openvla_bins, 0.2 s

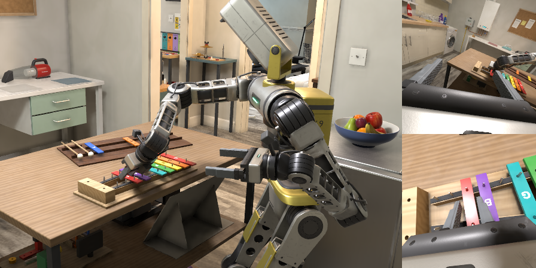R -259 140 1586, -56 56 61, 62 -21 76, 34. L 43 70 1157, -94 -6 33, 33 -34 88, 110. Base. Camera 1492, 4 -96 -29

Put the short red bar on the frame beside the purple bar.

128 126 127 128 128 128 90 128 128 128 128 128 128 255 128 128 128
